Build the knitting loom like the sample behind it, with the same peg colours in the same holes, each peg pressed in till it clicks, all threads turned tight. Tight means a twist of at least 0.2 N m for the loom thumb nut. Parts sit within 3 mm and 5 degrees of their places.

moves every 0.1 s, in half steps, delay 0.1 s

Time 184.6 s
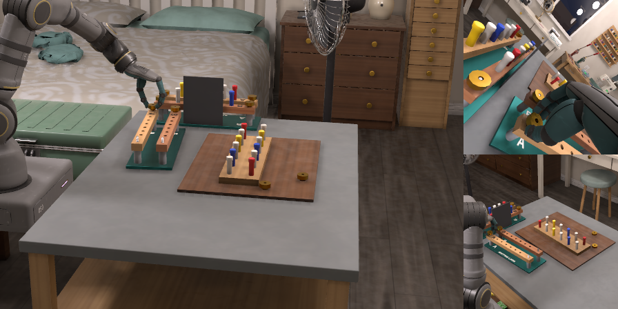C520 R449646743513599497596486476019t513522604i518554606m503554605e386573681

R501500494506496525500
R503500495503484521500t499498500i500501500m500502500
R502500496503466513500t499497500i500502500m500502500
R500500496502430505500t500496500i500502500m500503500
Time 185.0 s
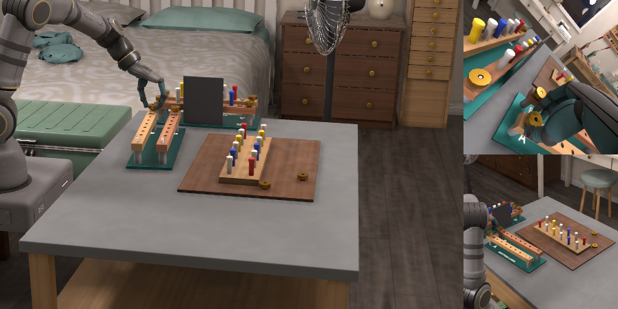C520 R449646742502600500598498479022t513521604i518556606m503555605e387573680

R497500496501398503500t500497500i499502500
R499498497500386500500t500500499
R501498498501392498500t500501500m500501500
R503496499502400496500
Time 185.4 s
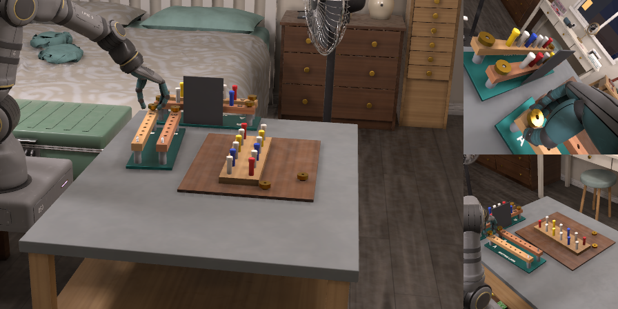C520 R448646742498600500597502526028t513518604i517560606m503558605e379570675

R503496499501402498500i500498499e520502472
R504498497501400498500i501498499
R503496499503394499500i501498499
R503494499504382500500
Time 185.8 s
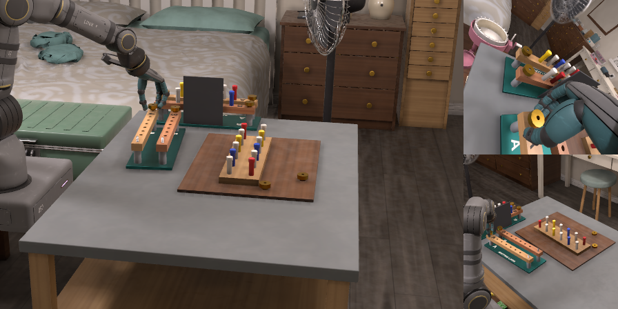C520 R449646742499600499568501573027t513519604i517559605m503559605e380570672

R501494498504368500500i500498500
R502496496503360499500i500499500
R502500496503358499500i500502500m500501500
R502502496501358498500
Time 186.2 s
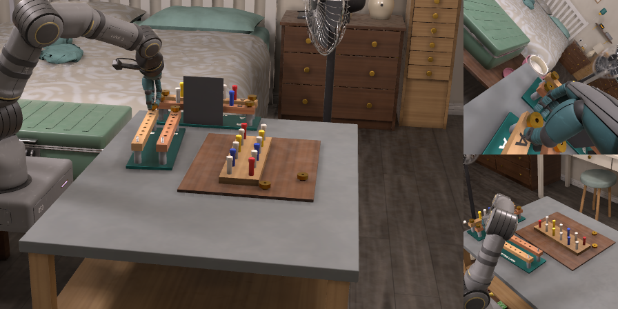C520 R449645742500600500504500600027t513519604i518557605m503559605e400579659

R502504496500358500500
R502504496500358500500
R502502496500362500500m501500500
R501502498500374500500
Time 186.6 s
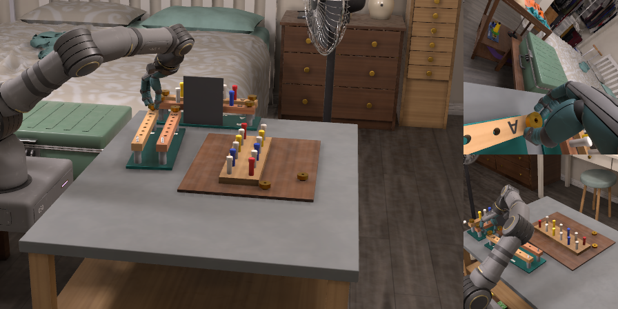C520 R449645742500600501431500572028t513519604i518560605m503560605e419596665

R499500497498396499500
R496498498498434499500
R496498498498466499500
R499498497
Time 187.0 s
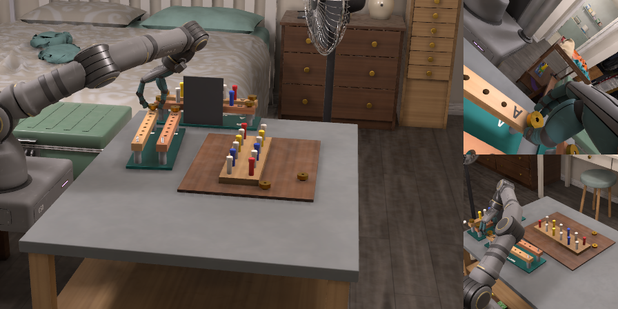C520 R449646742500600501402500518028t513519604i518560605m504560605e424606681

hold
hold
R500498500498516499500m500499500
R500498500498536499500t500504500i500496500m500495500
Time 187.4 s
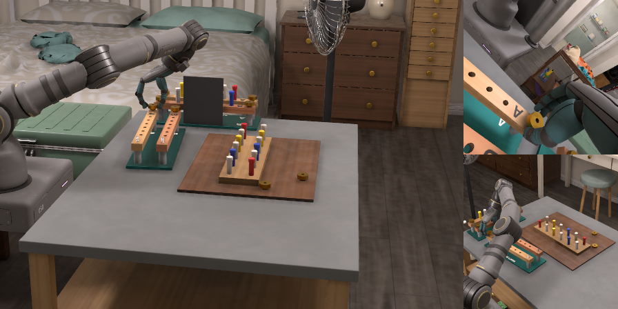C520 R449646742500600501401500513028t513519604i518560605m504560605e424607683

R500498500498574499500
R501498498501608498500t500504500m500495500e481446393
R499498497502632501500t500504500i500496500
R499498497502644501500t500502500i500499500m500498499
